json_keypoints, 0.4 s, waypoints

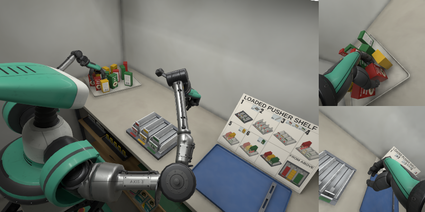R 542 -237 280, -1 1 -100, 100 0 -1, 15, tips 16 32 124, 23 61 126, 7 62 125, -10 40 66, -21 39 60. L 553 541 92, 0 0 -100, -94 34 0, 56, tips 15 -11 124, 24 -82 126, 6 -82 125, -10 -41 66, -21 -39 60. Base. Camera -18 -588 772, 60 53 -60, 70 -72 6
{"right": {"points": [542.6, -238.0, 400.3, 524.4, -237.0, 280.5, 559.3, -236.9, 280.2], "thumb": [15.6, 31.6, 124.2], "index": [23.3, 61.3, 125.8], "middle": [6.5, 61.7, 125.2], "ring": [-9.6, 40.0, 65.8], "little": [-21.1, 39.4, 59.7]}, "left": {"points": [553.0, 541.7, 211.9, 516.8, 554.5, 92.0, 588.6, 528.1, 91.9], "thumb": [15.0, -10.8, 124.3], "index": [23.7, -82.3, 125.6], "middle": [5.8, -82.2, 125.3], "ring": [-9.7, -40.6, 66.0], "little": [-21.5, -38.9, 59.6]}, "base": [0.0, 0.0, 0.000]}

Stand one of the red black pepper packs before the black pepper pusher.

{"right": {"points": [542.5, -238.0, 400.3, 524.0, -237.1, 280.4, 559.4, -237.0, 280.2], "thumb": [15.5, 31.7, 124.2], "middle": [6.6, 61.7, 125.3], "ring": [-9.7, 39.9, 65.8], "little": [-20.8, 39.5, 59.0]}, "left": {"points": [553.2, 541.7, 208.5, 517.7, 554.3, 88.5, 588.2, 528.5, 88.5], "thumb": [15.1, -13.7, 124.3], "index": [23.7, -79.9, 125.6], "middle": [5.8, -79.8, 125.3], "ring": [-9.8, -40.8, 66.1], "little": [-21.4, -38.9, 60.2]}, "base": [0.1, 0.2, 0.000]}
